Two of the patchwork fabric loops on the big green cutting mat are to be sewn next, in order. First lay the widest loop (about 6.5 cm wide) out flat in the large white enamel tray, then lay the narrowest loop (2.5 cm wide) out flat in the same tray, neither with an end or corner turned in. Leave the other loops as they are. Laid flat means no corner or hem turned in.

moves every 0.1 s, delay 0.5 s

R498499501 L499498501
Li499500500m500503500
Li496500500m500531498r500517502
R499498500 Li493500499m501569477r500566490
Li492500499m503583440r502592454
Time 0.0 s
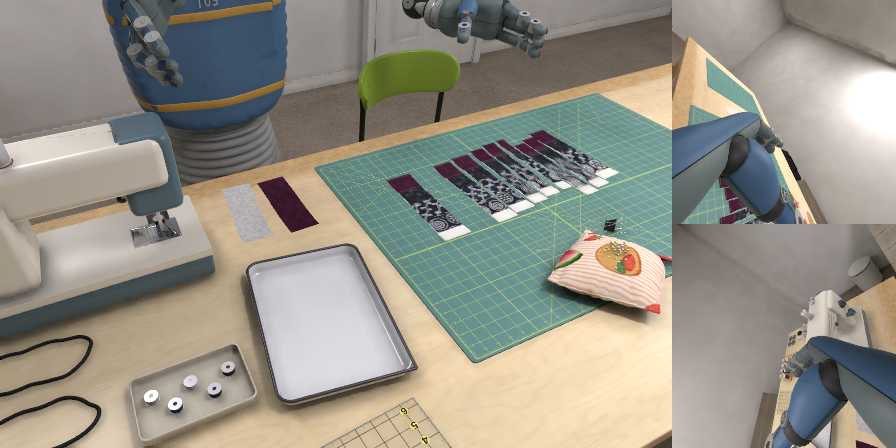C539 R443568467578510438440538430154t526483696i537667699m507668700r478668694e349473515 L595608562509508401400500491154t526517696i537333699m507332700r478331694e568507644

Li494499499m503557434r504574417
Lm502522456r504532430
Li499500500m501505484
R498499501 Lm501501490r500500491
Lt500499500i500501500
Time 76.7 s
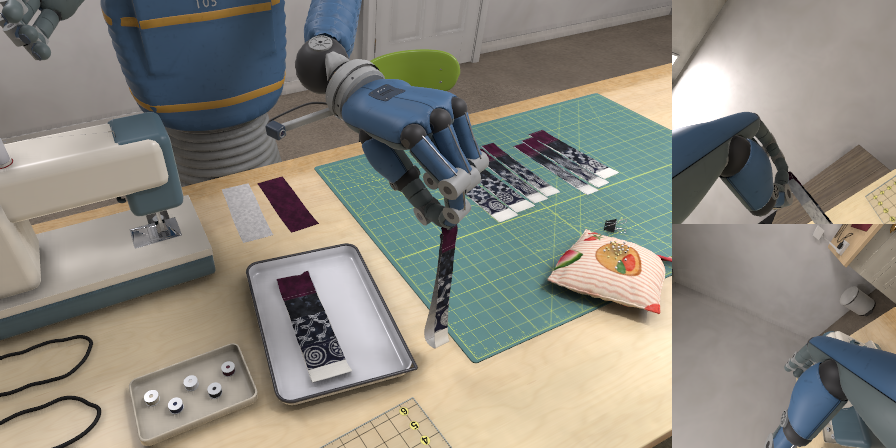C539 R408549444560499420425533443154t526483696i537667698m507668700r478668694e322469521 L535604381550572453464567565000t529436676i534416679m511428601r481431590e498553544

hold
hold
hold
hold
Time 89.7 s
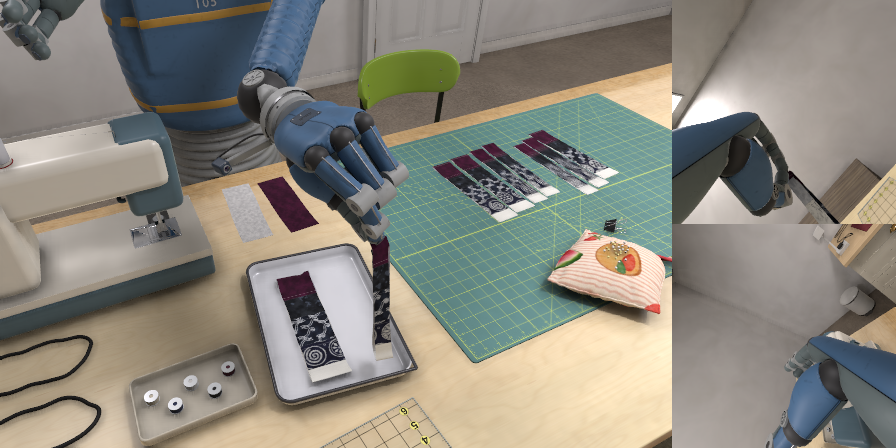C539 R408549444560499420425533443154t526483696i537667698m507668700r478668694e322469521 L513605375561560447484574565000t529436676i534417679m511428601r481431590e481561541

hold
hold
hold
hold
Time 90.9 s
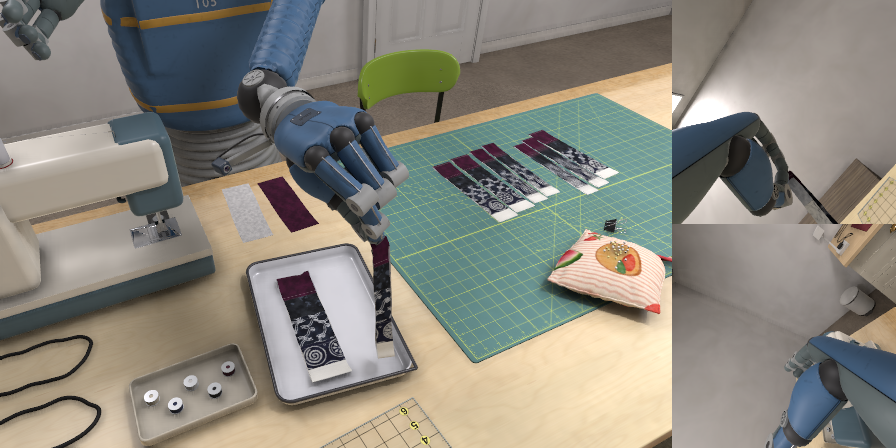C539 R408549444560499420425533443154t526483696i537667698m507668700r478668694e322469521 L513605375561560447484574565000t529436676i534417679m511428601r481431590e481561541

L495507505
L495508505499501500500
L494508505
L494508505499501499500
L495508505
L496508508501500501500
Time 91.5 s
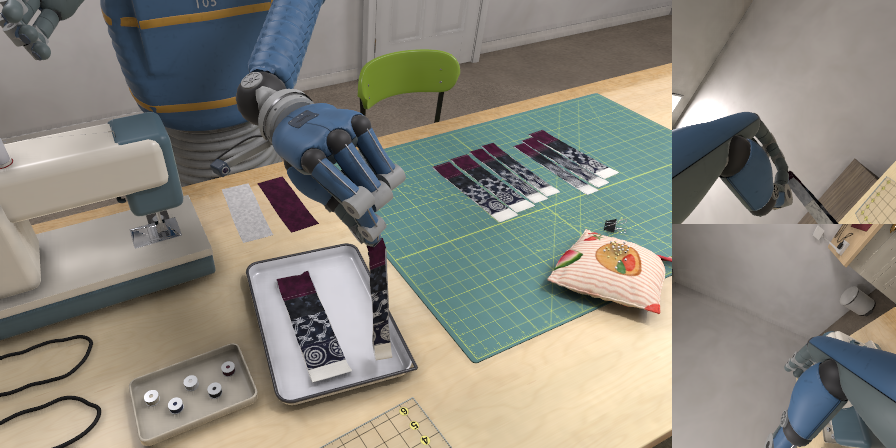C539 R408549444560499420425533443154t526483696i537667699m507668700r478668694e322469521 L511607376560560447484574565000t529436676i534417679m511428601r481431590e481562541

L498510511503500503500
L499517518506499506500
L500523524509498509500
L499529531513498513500e529486505
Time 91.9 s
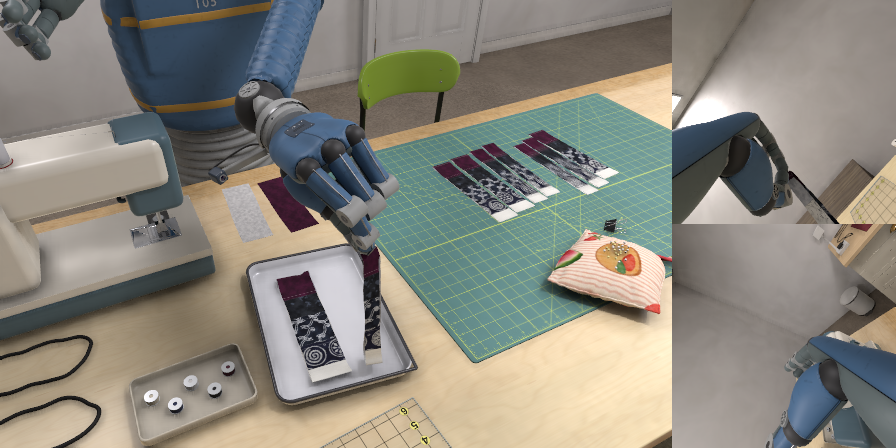C539 R408549444560499420425533443154t526483696i537667698m507668700r478668694e322469521 L510610375560559446485575565000t529436676i534417679m511428601r481431590e480564541

L499532536515498516500e534487505
L499533539517498518500
L499535540518498519500
L498536540518498519500
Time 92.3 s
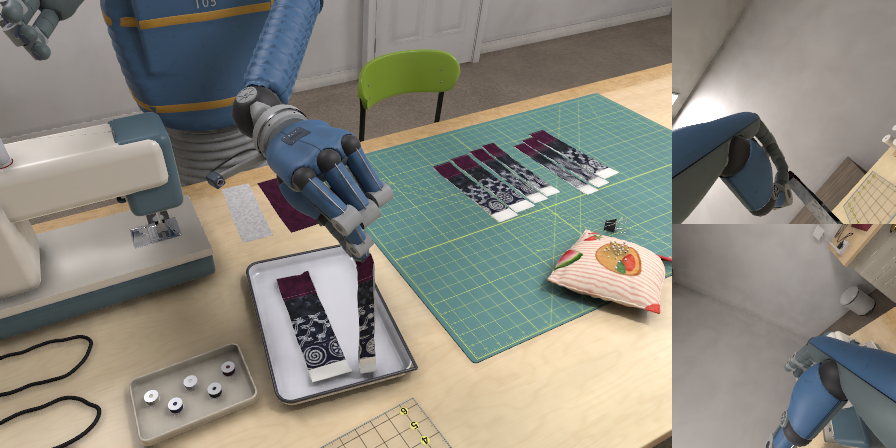C539 R408549444560499420425533443154t526483696i537667698m507668700r478668694e322469521 L508615377559562448483573567000t529436676i534417679m511428601r481431590e481563541

L497537541518499519500
L497539542517501518500
L496540543517503518500
L496542544516505517500
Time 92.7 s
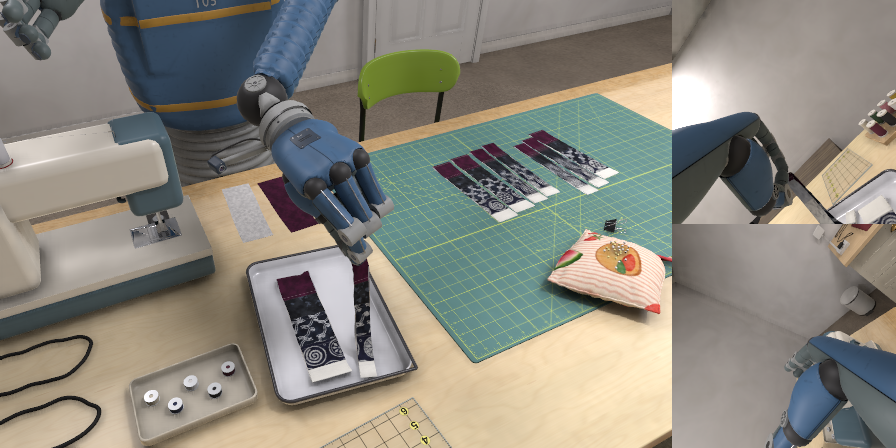C539 R408549444560499420425533443154t526483696i537667698m507668700r478668694e322469521 L507626388549576458472560575000t529436676i534417679m511428601r481431590e494556543

L496542544516505517500
L496543543516506517500
L496541541517506517500e522526510
L496536535516505515500
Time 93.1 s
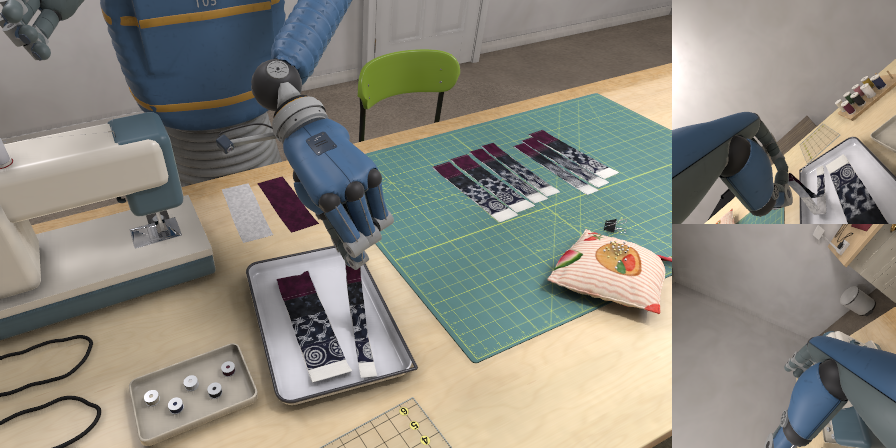C539 R408549444560499420425533443154t526483696i537667698m507668700r478668694e322469521 L505642403530592476460535585000t529436676i534417679m511428601r481431590e509552548

L496528528514504512500
L497519520510503509500
L498511513507502506500
L500506508
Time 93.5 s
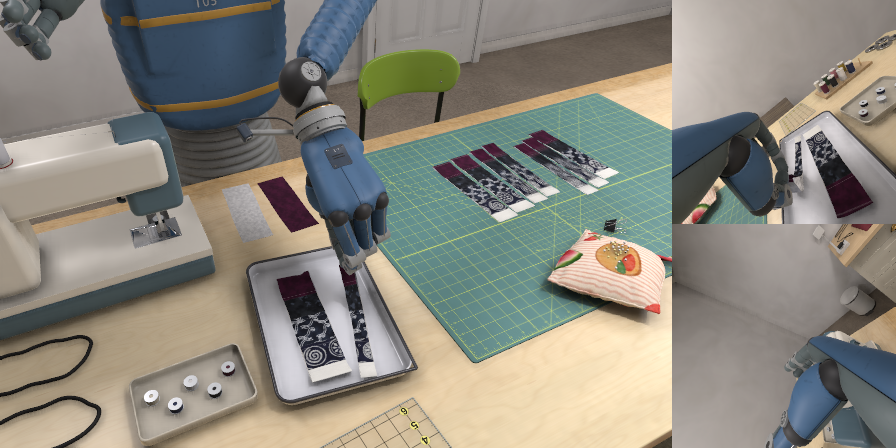C539 R408549444560499420425533443154t526483696i537667698m507668700r478668694e322469521 L503655416514598489461516591000t529436676i534417679m511428601r481431590e518554552

hold
hold
hold
hold
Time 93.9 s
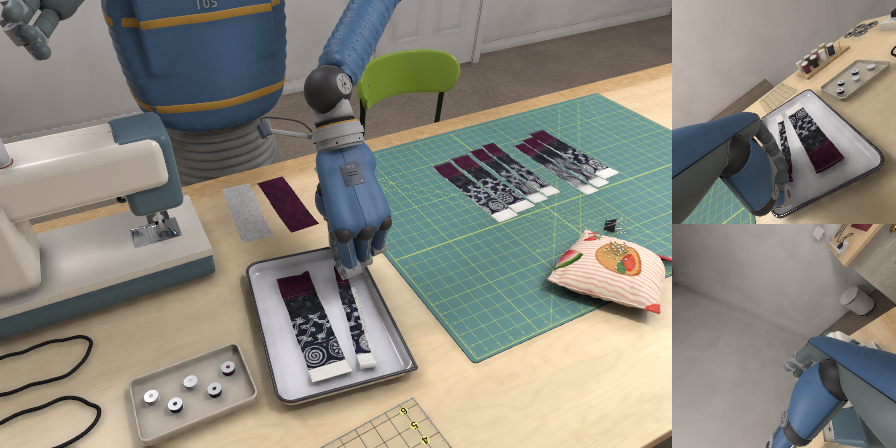C539 R408549444560499420425533443154t526483696i537667698m507668700r478668694e321469522 L501667427499600506465494594000t529436676i534417679m511428601r481431590e524561555

hold
hold
hold
L501498502
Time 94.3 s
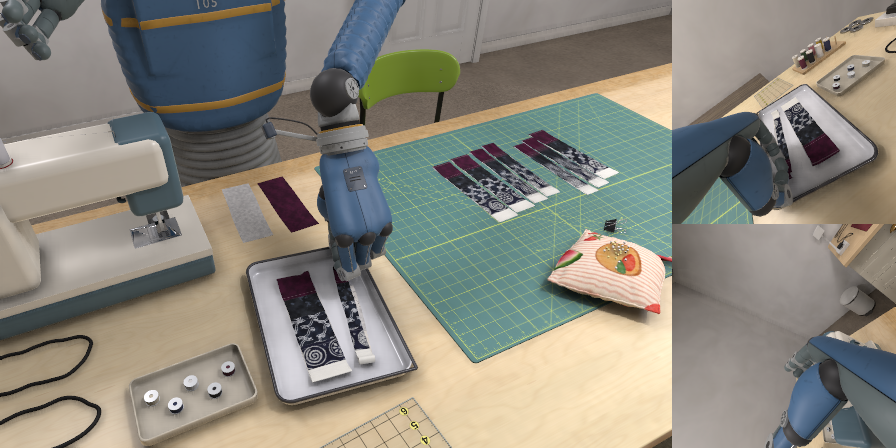C539 R408549444560499420425533443154t526483696i537667699m507668700r478668694e321469522 L501668428497600508466491594000t529436676i534417679m511428601r481431590e524561555

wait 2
L501500502
L500502502
L501503501
L500502499
L501500497
L501499495
L501499495
L501499495
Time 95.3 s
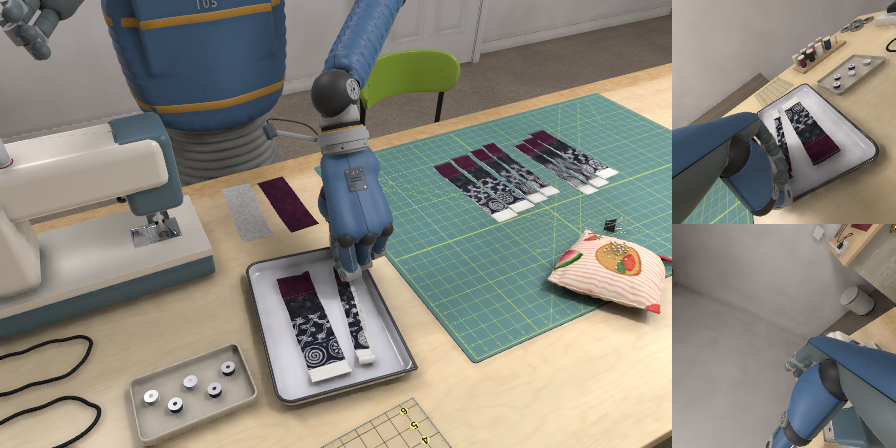C539 R408549444560499420425533443154t526483696i537667698m507668700r478668694e321469522 L501669428497600508466491594000t529436676i534417679m511428601r481431590e524562555

hold
L501498499
hold
hold
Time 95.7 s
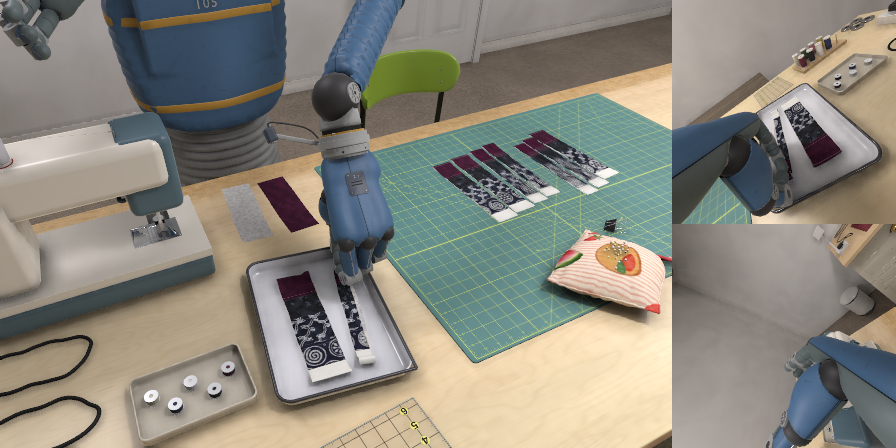C539 R408549444560499420425533443154t526483696i537667698m507668700r478668694e321469522 L501670426497600509466491594000t529436676i534417679m511428601r481431590e521563554

hold
L500495503i501507496
L500493505t501498498i500502498m500501504r500501503
L500491505t501508500i498491499m500501509r500502508
L500491505t501514500i498485500m500503513r500504514
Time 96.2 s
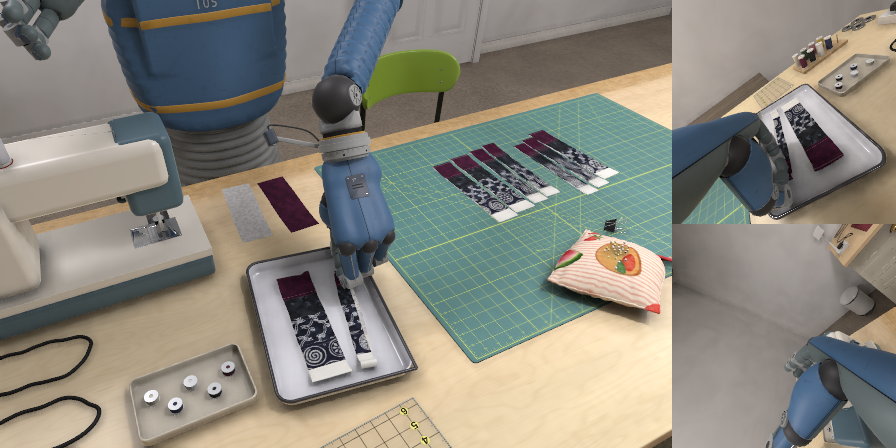C539 R408549444560499420425533443154t526483696i537667698m507668700r478668694e321469522 L502670425497600508466491594000t529436676i534417679m511428601r481431590e520564553

L500490503i498485501m500501506
L500486502t500507500m500502506r500501507
L500479501m499500504
L500472498499501500500m499499506
L500469486495504499500m500499503
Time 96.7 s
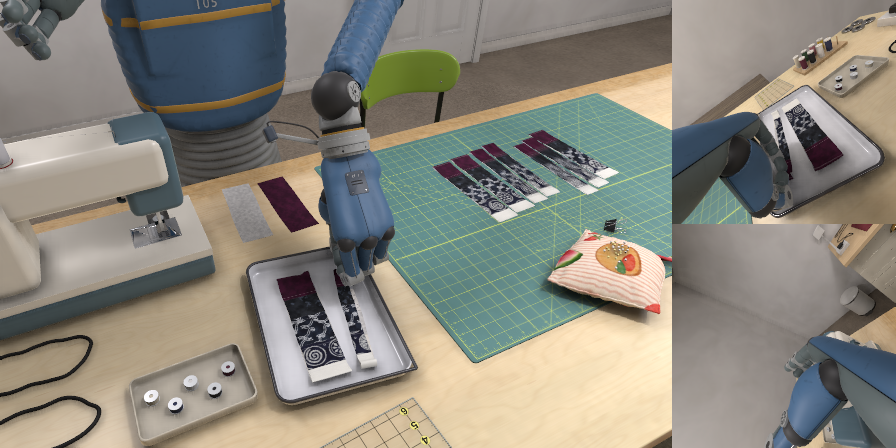C539 R408549444560499420425533443154t526483696i537667698m507668700r478668694e321469522 L501668426497600508466492594000t530443676i533408678m511430611r482434599e522562554

L500471472490508497500m500499502
L501474464488510496500
L501478464487510496500
L501483473489507497500
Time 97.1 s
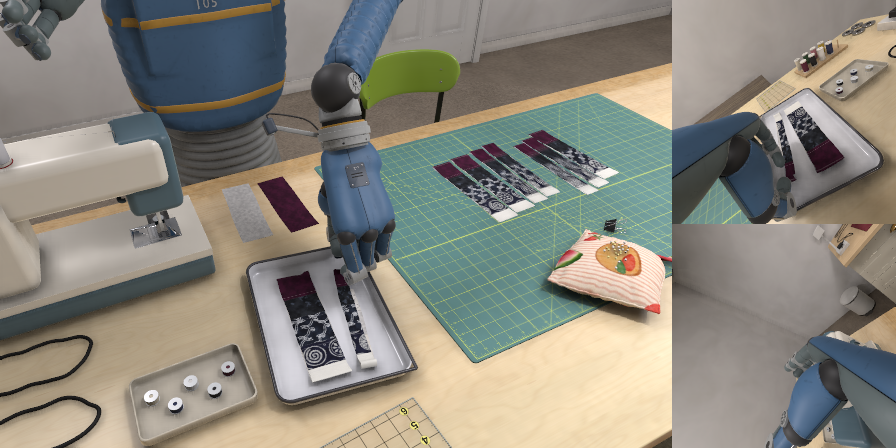C539 R408549444560499420425533443154t526483696i537667698m507668700r478668694e321469522 L501663426497600508466492594010t529451676i532399679m510431617r482435606e523559554

L501487482491505498500
hold
hold
hold
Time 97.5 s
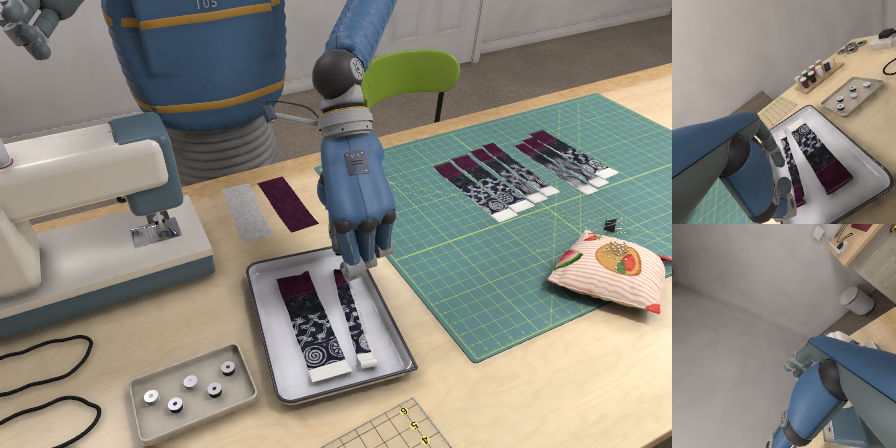C539 R408549444560499420424533443154t526483696i537667698m507668700r478668694e321469522 L502654415501600497475503597010t529451676i532399679m511430619r482435606e520558553

hold
hold
L500498502i500499500
Lt520492504i498484507m500500508r500501502
